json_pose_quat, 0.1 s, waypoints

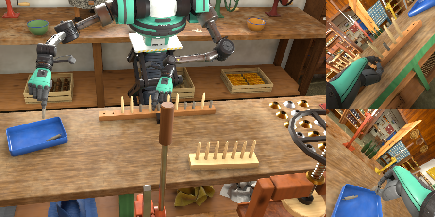R 577 -617 175, 28 -19 -94, 94 -13 31, 2, tips 15 35 124, 16 58 126, 6 44 64, -10 43 57, -22 42 52. L 462 -111 14, 22 -12 -97, -87 42 -25, 0, tips 32 -78 94, 30 -116 118, 5 -40 64, -10 -38 59, -22 -37 55. Base. Camera 1654 -501 913, -76 26 -59, 29 96 6
{"right": {"position": [0.577, -0.617, 0.175], "rotation": [0.166, 0.750, 0.638, 0.049], "gripper": 0.002, "thumb": [0.015, 0.035, 0.124], "index": [0.016, 0.058, 0.126], "middle": [0.006, 0.044, 0.064], "ring": [-0.010, 0.043, 0.057], "little": [-0.022, 0.042, 0.052]}, "left": {"position": [0.462, -0.111, 0.014], "rotation": [0.060, -0.527, 0.841, -0.108], "gripper": 0.000, "thumb": [0.032, -0.078, 0.094], "index": [0.030, -0.116, 0.118], "middle": [0.005, -0.040, 0.064], "ring": [-0.010, -0.038, 0.059], "little": [-0.022, -0.037, 0.055]}, "base": [0.000, 0.000, 0.000]}

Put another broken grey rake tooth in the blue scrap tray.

{"right": {"position": [0.574, -0.631, 0.168], "rotation": [0.186, 0.775, 0.602, 0.050], "gripper": 0.000, "thumb": [0.016, 0.042, 0.123], "index": [0.017, 0.050, 0.123], "ring": [-0.010, 0.041, 0.057], "little": [-0.021, 0.041, 0.052]}, "left": {"position": [0.457, -0.107, -0.005], "rotation": [0.048, -0.521, 0.849, -0.072], "thumb": [0.033, -0.078, 0.095], "index": [0.028, -0.082, 0.126]}}
